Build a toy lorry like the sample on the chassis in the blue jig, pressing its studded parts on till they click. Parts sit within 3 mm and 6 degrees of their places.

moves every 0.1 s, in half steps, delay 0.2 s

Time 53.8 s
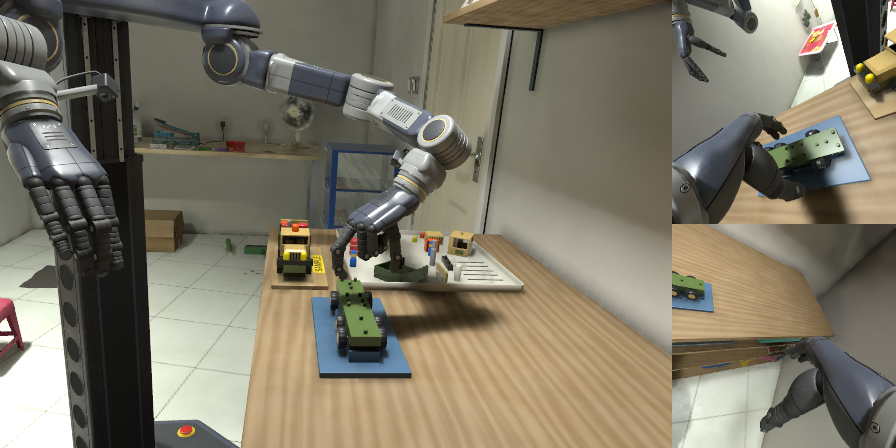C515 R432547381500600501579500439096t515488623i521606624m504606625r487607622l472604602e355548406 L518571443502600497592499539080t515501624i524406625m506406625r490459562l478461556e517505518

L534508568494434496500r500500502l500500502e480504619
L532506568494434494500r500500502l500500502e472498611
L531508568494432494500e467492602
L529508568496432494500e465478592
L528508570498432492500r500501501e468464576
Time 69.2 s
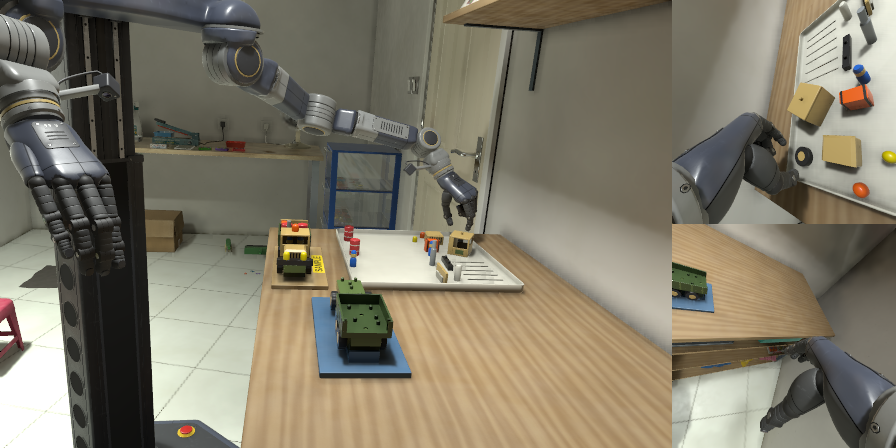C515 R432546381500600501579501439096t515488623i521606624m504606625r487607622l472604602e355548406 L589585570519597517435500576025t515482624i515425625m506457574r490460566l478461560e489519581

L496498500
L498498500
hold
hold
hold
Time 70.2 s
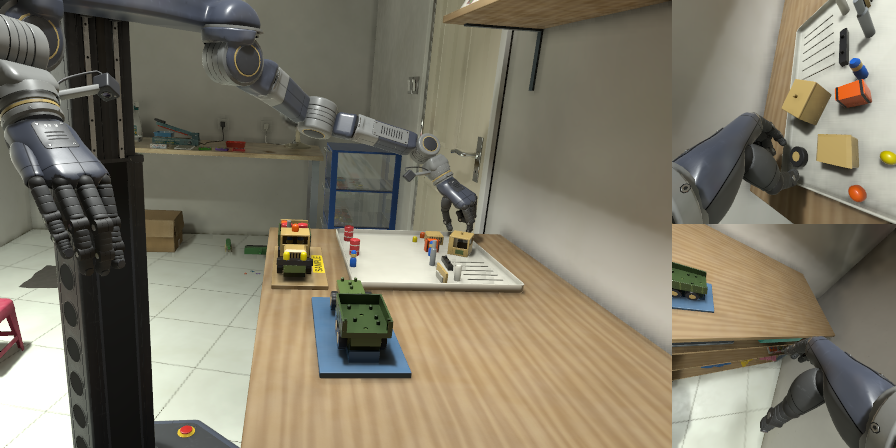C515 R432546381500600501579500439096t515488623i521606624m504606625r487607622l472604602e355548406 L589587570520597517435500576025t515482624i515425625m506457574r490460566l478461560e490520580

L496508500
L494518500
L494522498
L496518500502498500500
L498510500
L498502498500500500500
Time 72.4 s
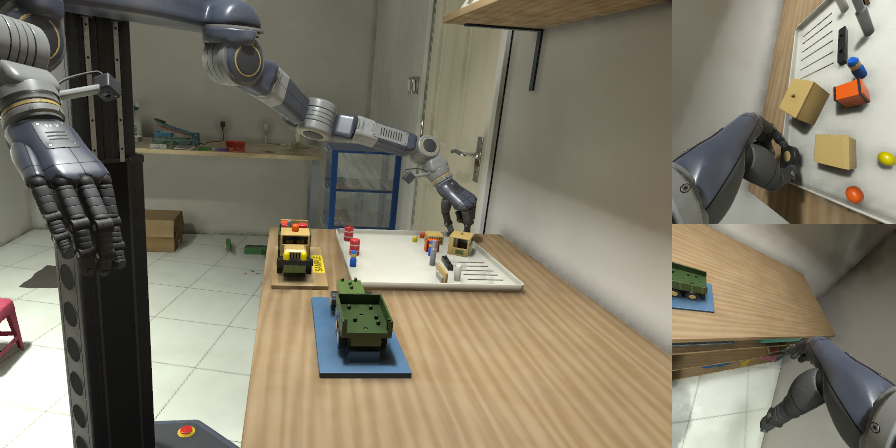C515 R432546381500600501579501439096t515488623i521606624m504606625r487607622l472604602e355548406 L589586569520597517435500576015t515475624i516433625m506457570r490460563l479461556e489520581

L491450403500510500500m500500497l500500498e506476504
L488478381500512500500m500500497r500499497l500499498e516486493
L486490377500512500500m500500497e523492485
L480496377498512500500m500499498l500499499e525494481
L474496376498512500500r500499499l500499499e527492479
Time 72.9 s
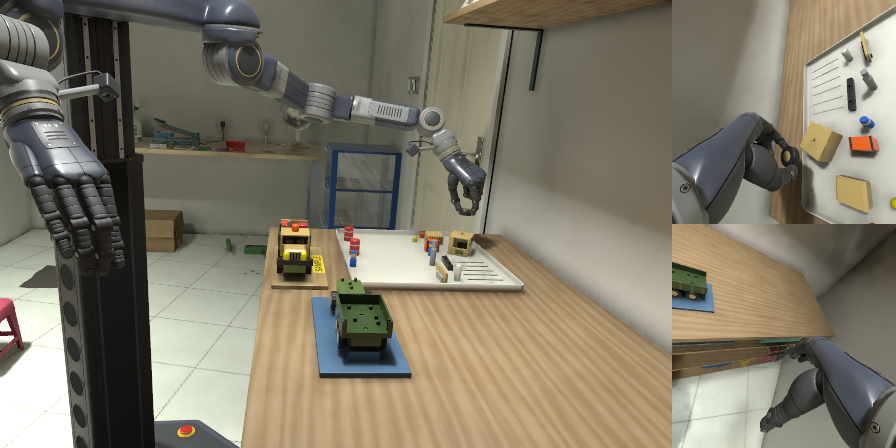C515 R432546381500600501579501439096t515488623i521606624m504606625r487607622l472604602e355548406 L587569551521596516440499580016t515475624i515432625m506457565r490460559l479460553e489510585

L470496378500512500500e529492475
L466496380500512500500e532492472
L462494382498512500500m500499499r499499499l500499499e532492470
L458496382498512500500e534490466
L454496383500512500500
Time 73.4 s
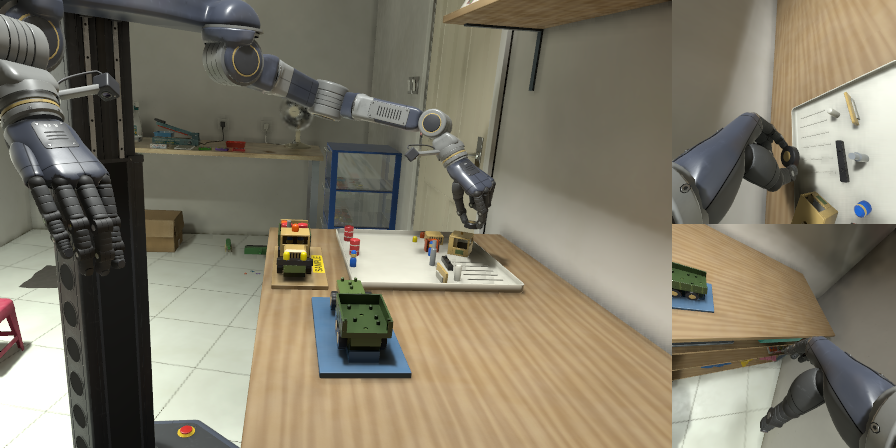C515 R432546381500600501579500439096t515488623i521606624m504606625r487607622l472604602e355548406 L581568517522597514449499586016t515475624i515432625m506456563r490459557l478459551e497508579

L450496385500512500500
L446496389500512500500
L442496391500514500500e533496450
L438496393498514498500e533494444
L433496394498512498500e529498441
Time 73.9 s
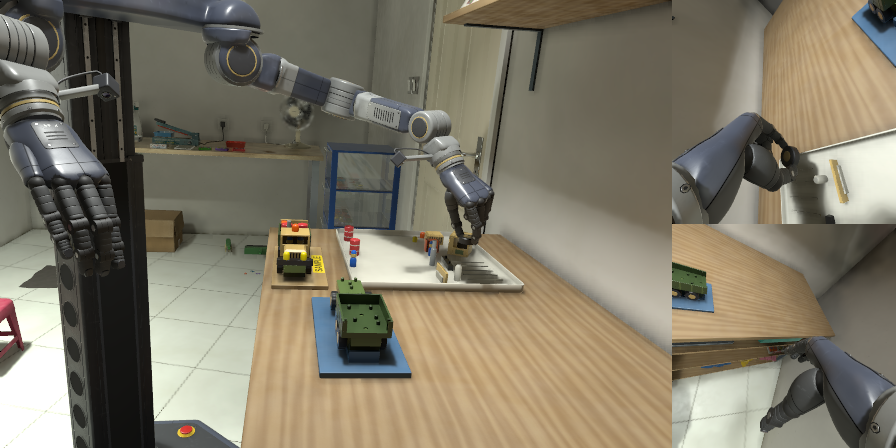C515 R432546381500600501579500439096t515488623i521606624m504606625r487607622l472604602e355548406 L569568485523597511459499591017t515475624i515432625m506455563r490458556l478458551e506507568

L429496396500512500500e527504435
L427496398500512500500e526504431
L423496402498512500500e522506429
L419496406500512500500e518504427
L415496409500514500500e512510423
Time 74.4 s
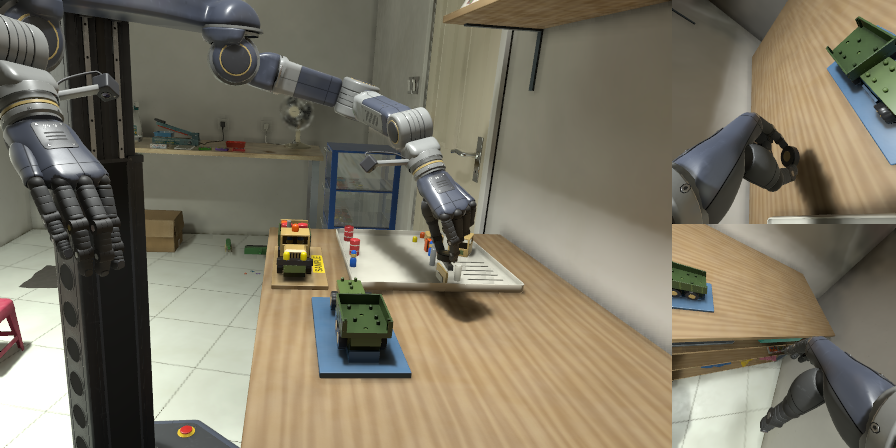C515 R432547381500600501579500439096t515488623i521606624m504606625r487607622l472604602e355548406 L551567455525597508471500596017t515475624i515432625m506455563r490458556l478458551e514506552

L413496411498514500500e508508420
L408496415498512500500e504508418
L406496419500512500500e500506416
L410502427500512500500e494508418
L419512436500512500500e490510427
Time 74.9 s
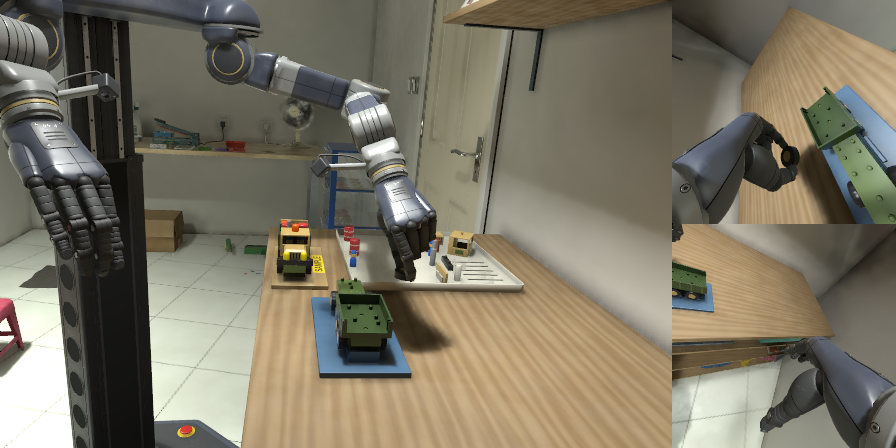C515 R432547381500600501579500439096t515488623i521606624m504606625r487607622l472604602e355548406 L528566430526597504482500598017t515475624i515432625m506455563r490458556l478458551e517508531

L446526459498508500500e489516451
L475534483498504500500
L492522498
hold
L500500504
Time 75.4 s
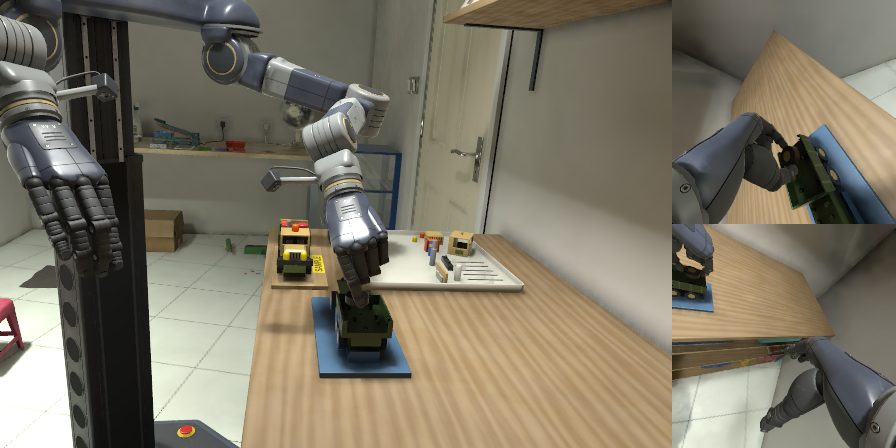C515 R432547381500600501579500439096t515488623i521606624m504606625r487607622l472604602e355548406 L511571415526597503491500600017t515475624i515432625m506455563r490458556l478458551e515511515

hold
hold
hold
L502498504
L502500504
hold
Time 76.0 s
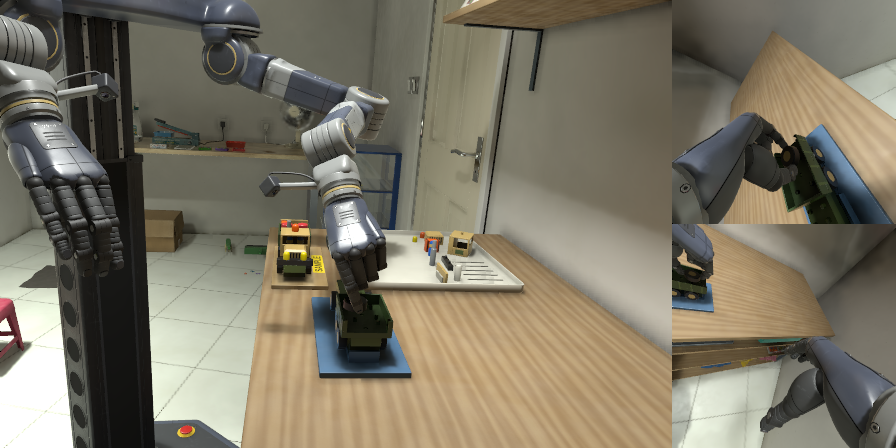C515 R432547381500600501579500439096t515488623i521606624m504606625r487607622l472604602e355548406 L511572415526597502491500600017t515475624i515432625m506455563r490458556l478458551e515512516

hold
hold
L500508502
L500518504
L500520504
L500518502
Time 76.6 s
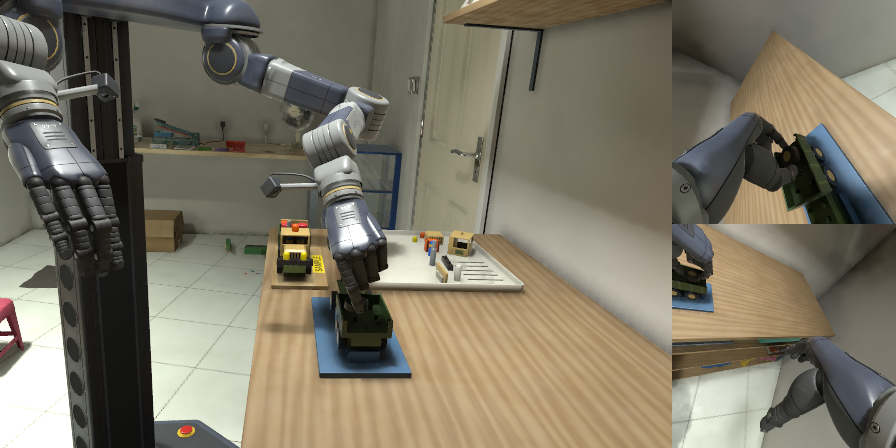C515 R432547381500600501579500439096t515488623i521606624m504606625r487607622l472604602e355548406 L511573415526597502491500600017t515475624i515432625m506455563r490458556l478458551e515513516

L498518502
L498514502
L500508502
Lt501489498i501511498r500499500
Lt502487497i502513497
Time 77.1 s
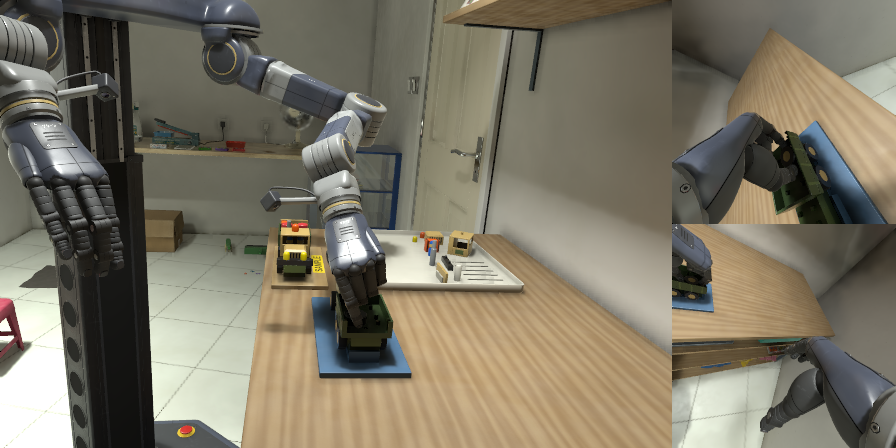C515 R432547381500600501579500439096t515488623i521606624m504606625r487607622l472604602e355548406 L511578415526597502491500600017t515475624i515432625m506455563r490458556l478458551e514516516

Lt502484496i502515496
Lt502487497i502512497
Lt500496499i500504499
L500502504t500501500i500499500
Lt500502500i500497500
L502498502t500503500i500496500
L500484502500500502500t500504500i500496500
L500470502500500506500t500506500i500493500m500501505r500502503l500502504
